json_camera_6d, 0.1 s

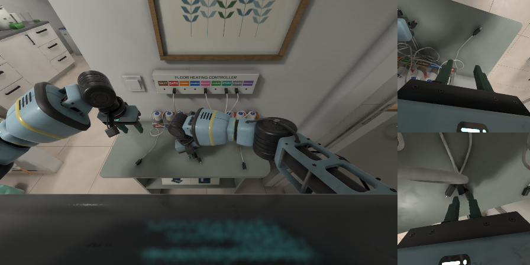R -16 111 642, 27 66 70, 95 -28 -10, 22. L -259 -10 522, 0 47 88, -100 1 -1, 50. Base. Head 0 51. Camera 604, 0 -63 -77
{"right": {"position": [-0.016, 0.111, 0.642], "rotation": [-0.130, -0.693, 0.710, 0.954, -0.281, -0.099], "gripper": 0.022}, "left": {"position": [-0.259, -0.010, 0.522], "rotation": [0.010, 0.880, -0.474, -1.000, 0.009, -0.006], "gripper": 0.050}, "base": [0.000, 0.000, 0.000], "head": [0.000, 0.883]}

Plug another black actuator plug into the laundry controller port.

{"right": {"position": [-0.018, 0.112, 0.658], "rotation": [-0.125, -0.694, 0.710, 0.956, -0.276, -0.102], "gripper": 0.022}, "left": {"position": [-0.259, -0.011, 0.521], "rotation": [0.010, 0.881, -0.474, -1.000, 0.009, -0.005], "gripper": 0.050}, "base": [0.000, 0.000, 0.000], "head": [-0.001, 0.881]}
